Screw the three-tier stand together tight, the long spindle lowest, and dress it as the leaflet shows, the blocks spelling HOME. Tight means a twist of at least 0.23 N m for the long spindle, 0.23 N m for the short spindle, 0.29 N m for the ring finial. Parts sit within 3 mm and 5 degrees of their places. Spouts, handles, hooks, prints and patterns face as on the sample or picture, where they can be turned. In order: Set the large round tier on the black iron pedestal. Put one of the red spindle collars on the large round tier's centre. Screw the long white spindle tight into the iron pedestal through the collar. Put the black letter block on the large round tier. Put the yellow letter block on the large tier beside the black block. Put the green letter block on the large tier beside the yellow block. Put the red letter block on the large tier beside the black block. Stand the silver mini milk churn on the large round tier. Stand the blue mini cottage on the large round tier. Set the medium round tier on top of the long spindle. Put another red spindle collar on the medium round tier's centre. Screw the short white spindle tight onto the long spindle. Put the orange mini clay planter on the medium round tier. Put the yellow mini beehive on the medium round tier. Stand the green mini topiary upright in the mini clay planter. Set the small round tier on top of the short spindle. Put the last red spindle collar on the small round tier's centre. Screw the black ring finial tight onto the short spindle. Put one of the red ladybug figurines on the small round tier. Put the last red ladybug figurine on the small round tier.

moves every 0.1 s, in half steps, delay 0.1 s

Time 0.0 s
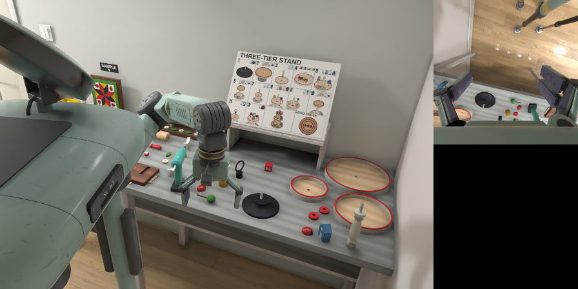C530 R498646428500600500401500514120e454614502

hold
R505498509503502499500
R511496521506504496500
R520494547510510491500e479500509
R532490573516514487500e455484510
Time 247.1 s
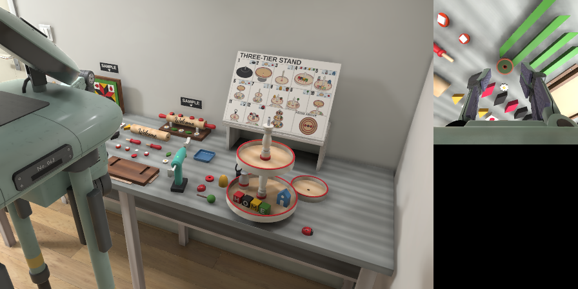C530 R360686608500600500406500466058e352634519

R504526501503500499500
R504544501
R500552500
R500548500
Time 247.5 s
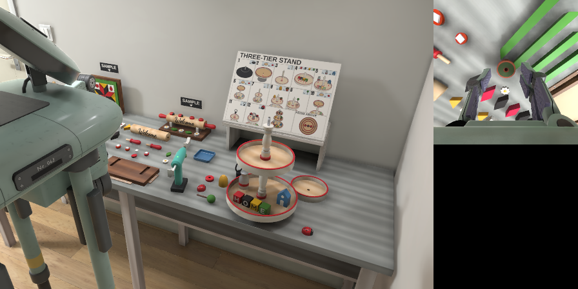C530 R360692609500600501406501466058e350637519

R498532499
R500514500
hold
hold
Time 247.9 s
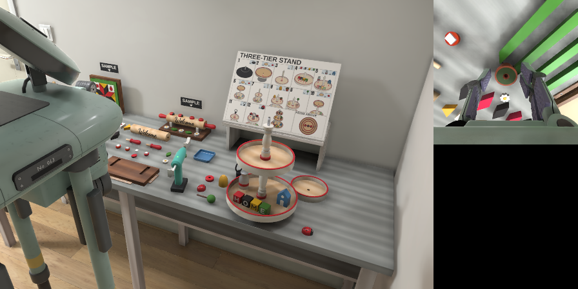C530 R360698609500600501406501466058e350640518

R500500500500500500474
hold
hold
hold
hold
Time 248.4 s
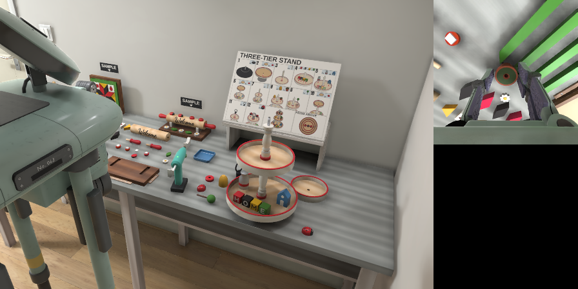C530 R360698609500600501406501466043e350640518

hold
hold
R500500500500500500495
hold
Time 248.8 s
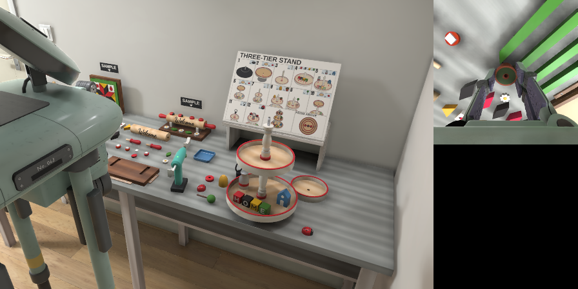C530 R360698609500600501406501466037e350640518

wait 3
R500484500
R501466498
R509452493
R522450483499498497500
R544450464498498495500
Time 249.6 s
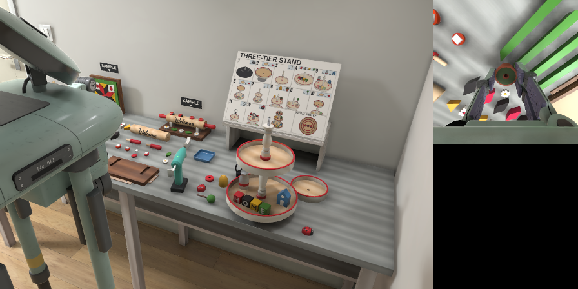C530 R361692608500600501406501465037e350638518

R564454446497498490500
R577456436498498489500
R585456432498496489500
R588458429496496488500
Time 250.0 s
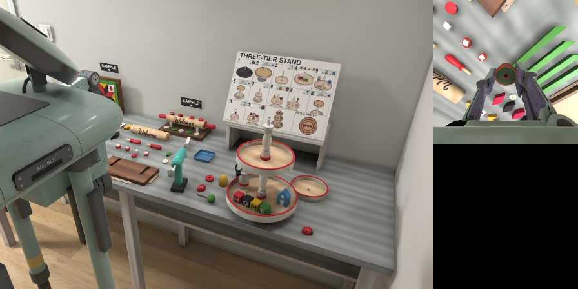C530 R372682598505600500407505464037e344633512

R588460429496496488500
R586462428496498488500
R588462429496498488500
R590460428496498488500
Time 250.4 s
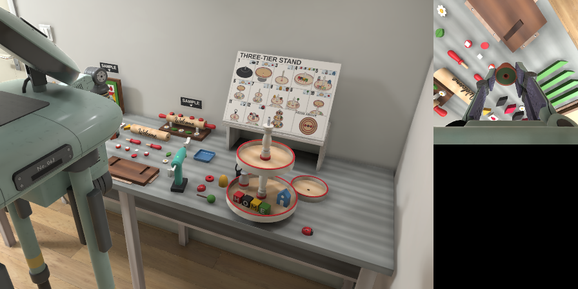C530 R390674584513599499408511461037e340630506

R588462429497496486500
R590462428497496486500
R590462428496496488500e499480491
R589464427498498489500
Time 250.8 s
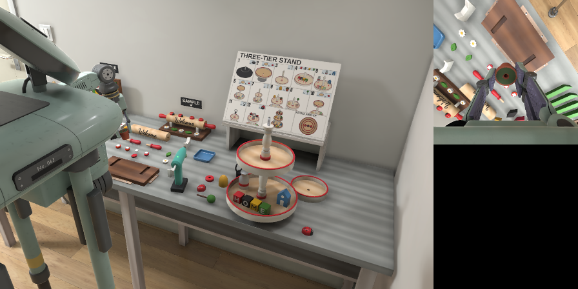C530 R408666569521598498411518459037e338628503

R589462427498498489500
R588464429498498489500
R588464429498498489500
R589464427497496490500
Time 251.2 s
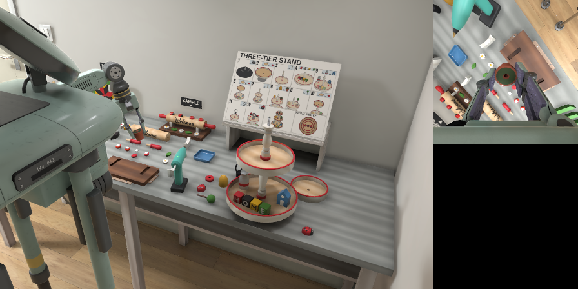C530 R426659554527596498413524457037e339624503

R587464425497496490500e522468511
R590464424e527458513
R587464425500498494500
R588464423500498494500e540474531
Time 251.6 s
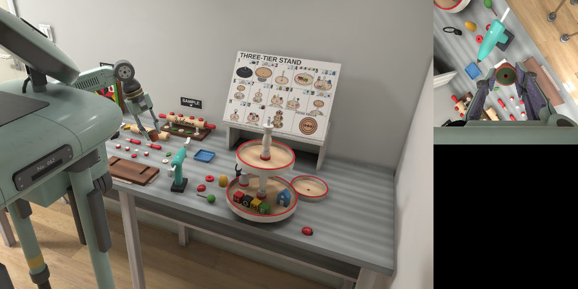C530 R443652538532595498415528455037e343617504

R588466423500496496500e549486545
R586468422501496498500e562492556
R584470423502496501500e575490561
R583470419506498502500e594490567
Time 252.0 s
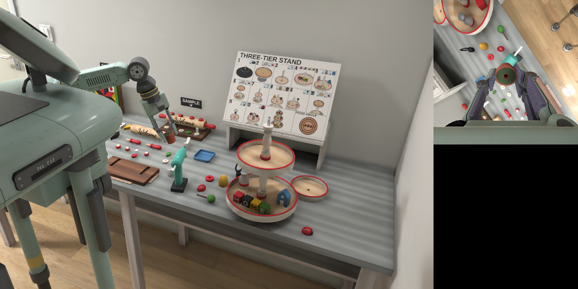C530 R460645523534594500417530453037e353612512

R581472420507496505500e611488567
R580476417507496509500e632484563
R578476415509496514500e656474550
R577478414512494520500e672466533
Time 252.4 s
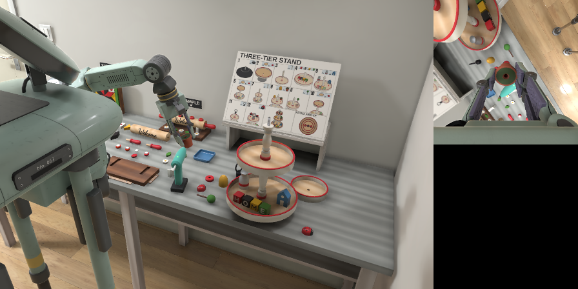C530 R475640508531595504417529452036e376609526

R578480417512494524500e685464515
R586484424510494523500e686464491
R595486434508494523500e680474474
R604486448505494519500e658478459
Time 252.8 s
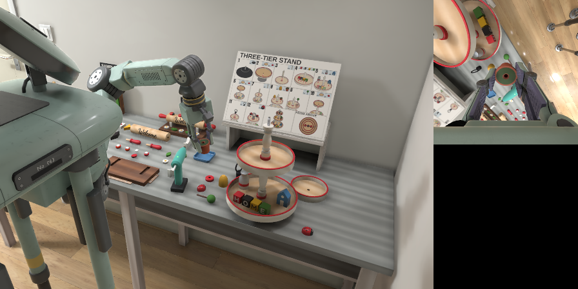C530 R493635489514598513415519450036e413602529

R611488464502496516500e636480450
R612490488498496510500
R614492506494496504500
R618494523489498500500
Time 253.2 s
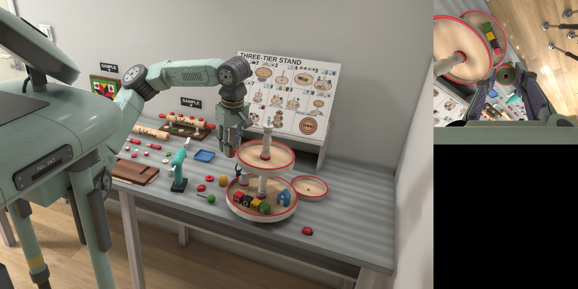C530 R515632481500599516416509447036e442598519

R616500533488498497500
R612506537486498497500
R608514538486496497500
R594526535489496496500
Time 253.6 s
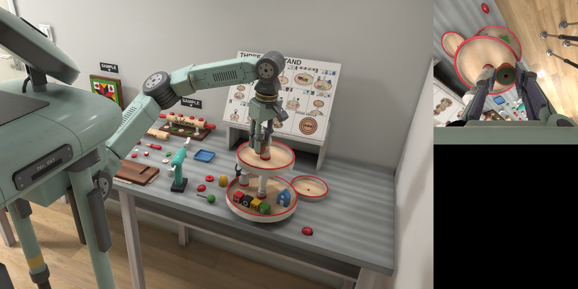C530 R538632486498600507417503444037e459602511

R573536527493498497500
R543536517495500496500
R520530510
R506518507
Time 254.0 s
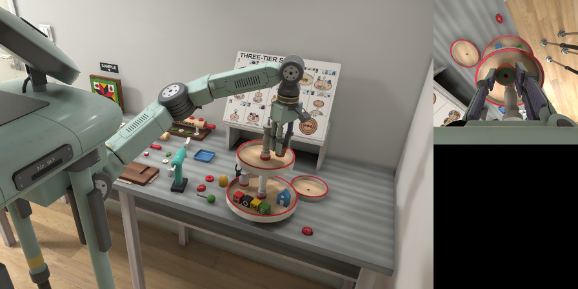C530 R553638491499600501418500443037e470608504

hold
hold
hold
hold
R501514503
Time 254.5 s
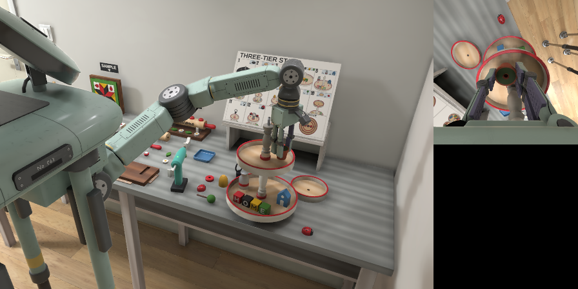C530 R554640492500600500418500443036e470609506

R503528503
R503532503
R501526503500498500500
R500516500
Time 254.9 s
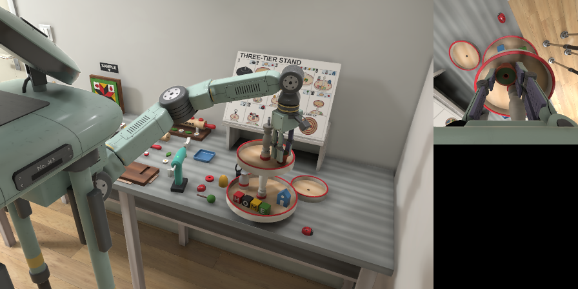C530 R555645492500600500418500443036e470611507

R500508500500500500510
R500504500500500500509
hold
R500500500
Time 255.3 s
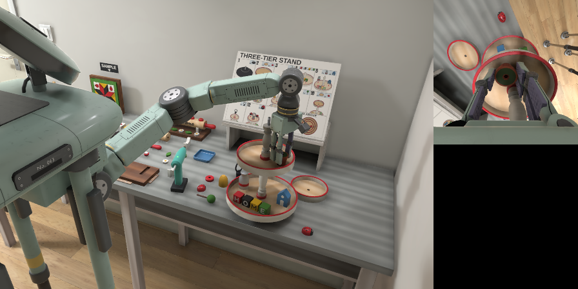C530 R555647492500600500419500442043e470612508

hold
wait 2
R500484500
R500464500
R497432497500494500500
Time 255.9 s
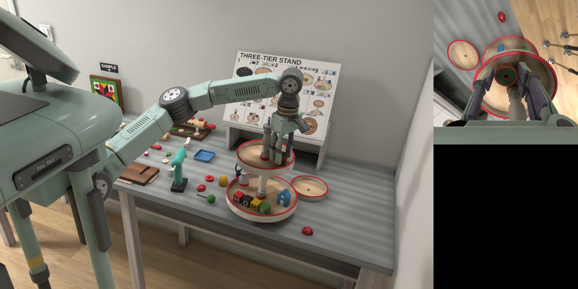C530 R555646492500600500419500442046e470611508

R489410496499486497500
R472396489498478495500
R453398482497474492509
R434414476496472488500
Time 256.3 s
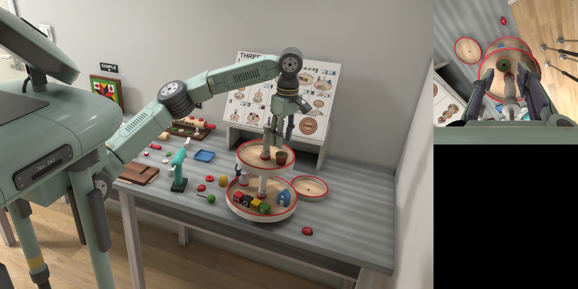C530 R552629491502600499424501435046e469604503

R421432476494474487500
R417456482494476489500
R419480494494476493500e421494548
R420510514496474499500e436524559
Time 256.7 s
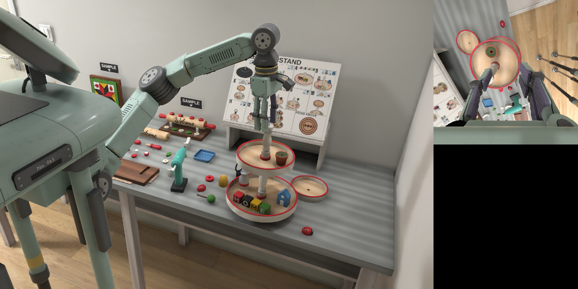C530 R539615487510599498436505423055e453595510

R424534535499474504500e442536559
R432558553498474510500
R441574563501474513500
R452584567501476513500
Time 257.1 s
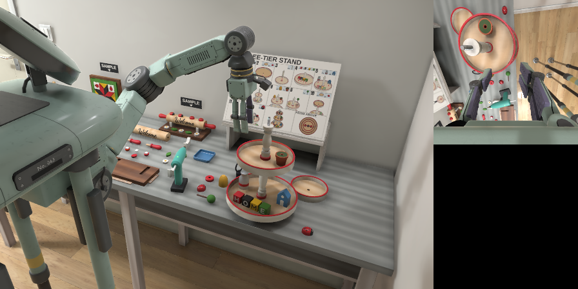C530 R523618491512599499451505413055e440600521

R458592569501476513500
R467592567501476509500
R474594565502476507500
R482594564500476504500e463530522
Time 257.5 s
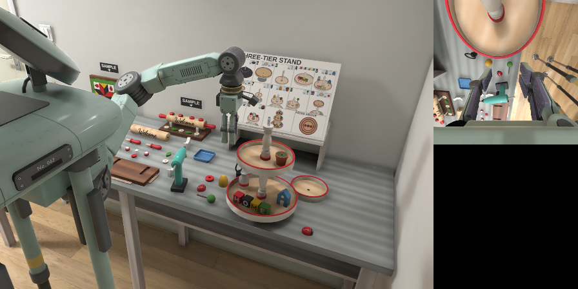C530 R513638506503600501469502405055e430608529

R487598566500476504500e466532521
R490596563499476502500e472540521
R493602562498476499500e474546522
R494602558498476499500e477546519
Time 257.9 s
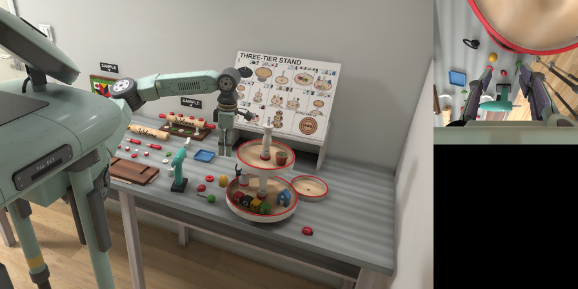C530 R510657519500600501486501401055e423615534

R496600554500476500500e483546517
R497592546500478500500
R498576532500482500500
R497556518500488500500
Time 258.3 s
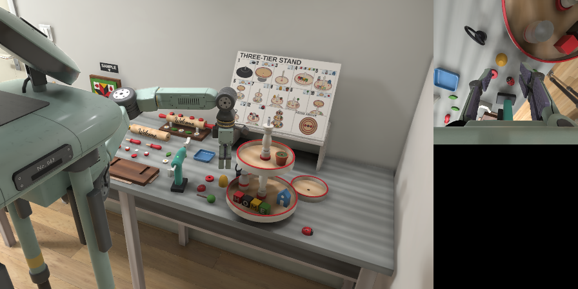C530 R509678530499600500503500400055e420624538

R499538508501492498500
R499518502501496498500
hold
hold
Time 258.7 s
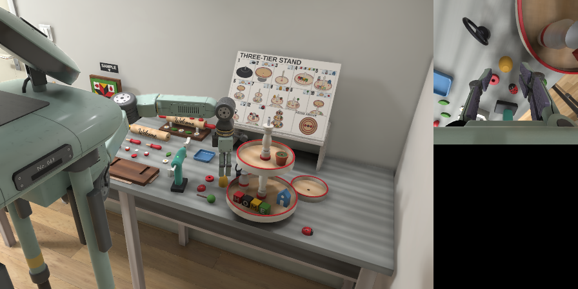C530 R509687533500600500509500400055e419629539

hold
hold
R502514501
R502534501
R503556499
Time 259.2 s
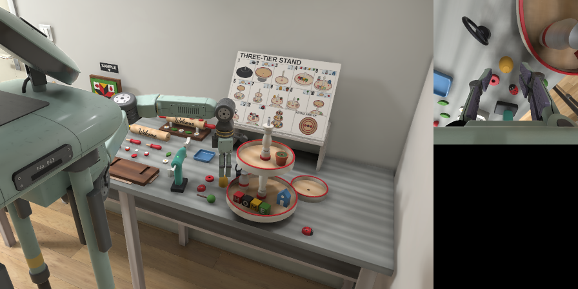C530 R509688533500600500509500400055e419629539

R501564498
R500556500
R500538500
R500518500
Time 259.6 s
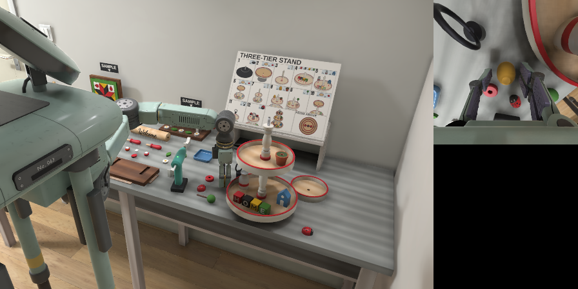C530 R509700533500600500509500400055e419634540

hold
hold
R500500500500500500479
hold
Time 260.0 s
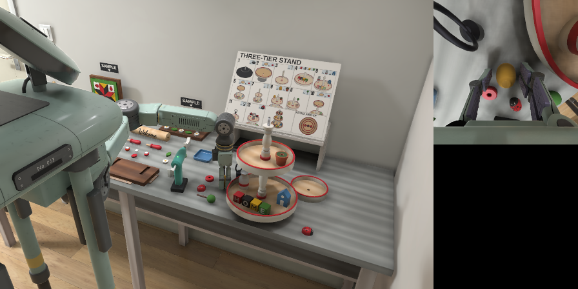C530 R509701533500600500509500400055e419636540

hold
hold
hold
hold
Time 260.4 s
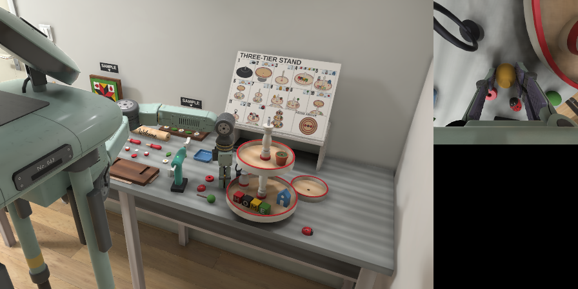C530 R509701533500600500509500400037e419636540

hold
R500500500500500500496
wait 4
R500484500
R500466500
R501436498
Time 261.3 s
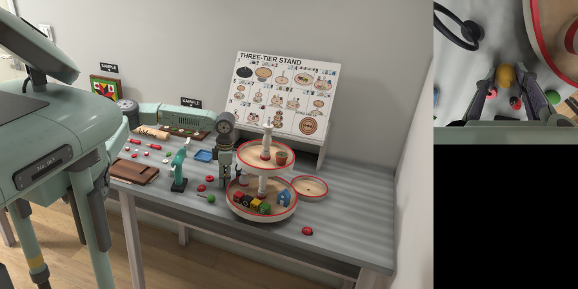C530 R509699533500600500509500400037e419635540

R504412495
R507394492
R511388487497500501500
R513388484
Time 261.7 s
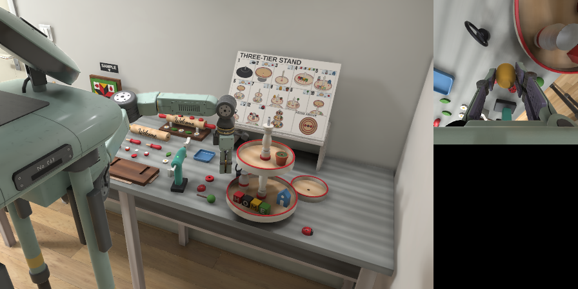C530 R510681532500600500509500400037e420627538

R515388482497500501500
R516388481
R517388479497500501500
R518394475
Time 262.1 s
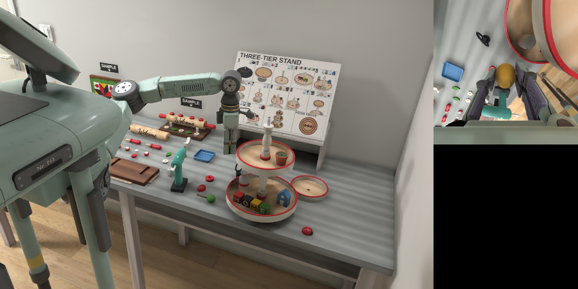C530 R513658528500600498509498400037e424616534

R522402472
R524420466
R525444463
R533478453503500499500
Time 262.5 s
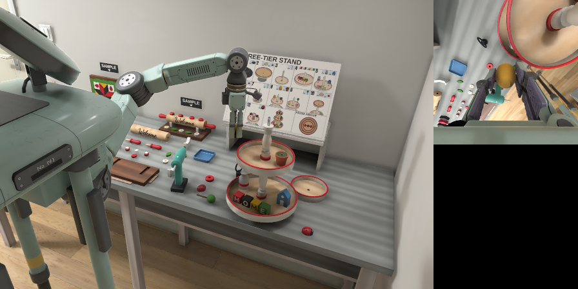C530 R518639522499600497509498400037e431607528

R543502446505500498500
R550520449
R553526458
R542528476
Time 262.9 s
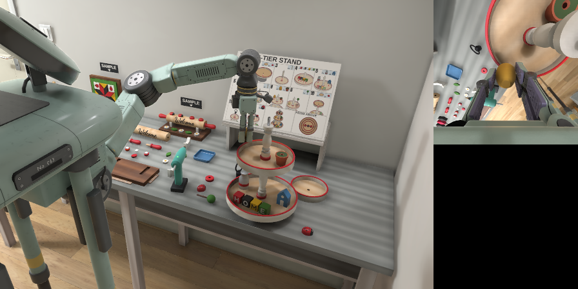C530 R526640511500600500509500400037e439604524

R524524488
R508514497
hold
hold
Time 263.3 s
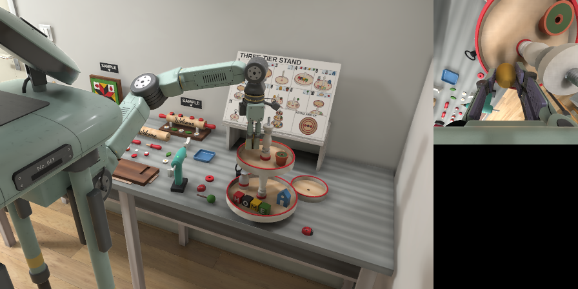C530 R531644509500600500509500400037e445606523

R500500500
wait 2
R500514500503500499500
R498526499
R498532499
R500526500
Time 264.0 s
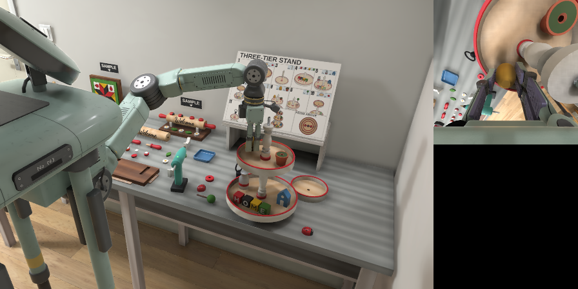C530 R531646509501600501509501400037e444607524

R500516500
R500506500500500500510
R500502500500500500507
hold
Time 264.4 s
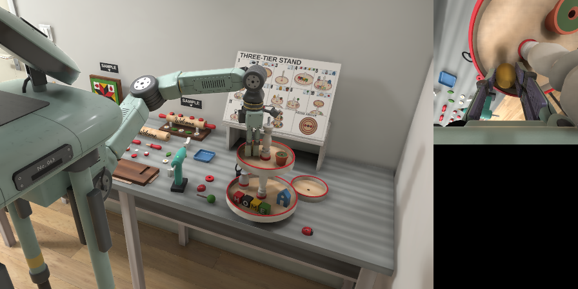C530 R531650509501600501509501400037e443608525

hold
hold
hold
R500482500
R500464500
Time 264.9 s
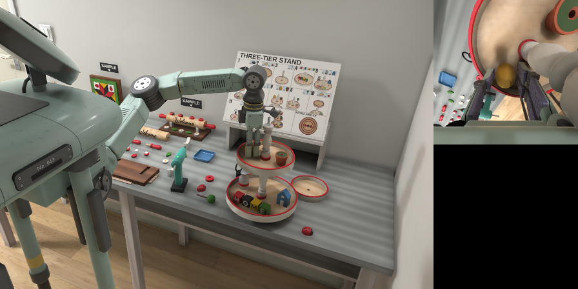C530 R531650509501600501509501400044e444609525

R498440499
R496432499500502500500
R486442497499508497500
R470468495500512496507
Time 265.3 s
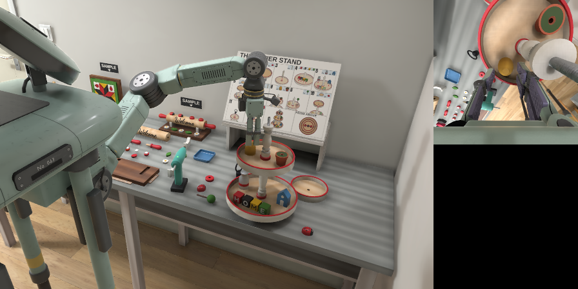C530 R530638509501600501508501400044e444604522

R445500491498514495500
R428528487496516494500e424524541
R415554482496518494500
R412568478496520494500
